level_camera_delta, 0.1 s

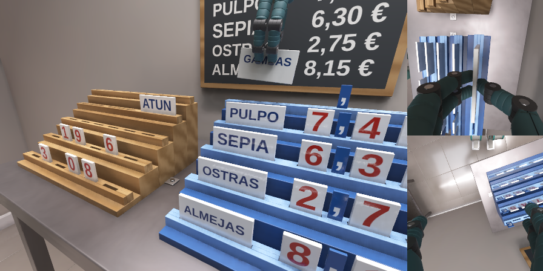R 307 -194 43, 0 100 0, -71 0 71, 126, tips 0 -75 146, 12 74 147, -12 74 147. L 112 -24 373, -12 99 -1, 48 7 87, 0, tips 0 8 144, 12 -7 146, -12 -7 146. Base. Head 45 19. Camera 223, 0 32 95, 100 0 0

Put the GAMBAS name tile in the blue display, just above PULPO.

R500500500 L498526500498500502500t500472482i500525486m500523487 B500500500
